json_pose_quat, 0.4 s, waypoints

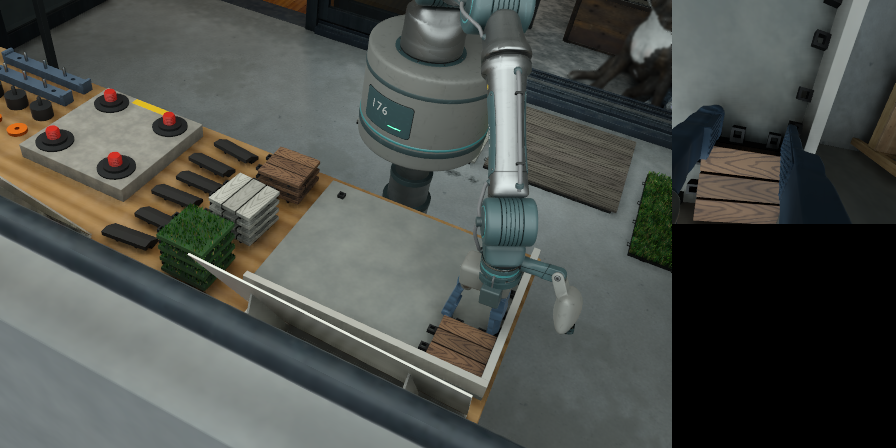R 497 548 33, -8 10 -99, -28 95 12, 66. Base. Camera 1240 804 919, -55 -48 -68, -71 70 8
{"arm": {"position": [0.497, 0.548, 0.033], "rotation": [0.032, 0.143, -0.988, -0.056], "gripper": 0.066}, "base": [0.000, 0.000, 0.000]}

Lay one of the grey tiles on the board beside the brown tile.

{"arm": {"position": [0.500, 0.513, 0.085], "rotation": [0.031, 0.139, -0.988, -0.056]}}
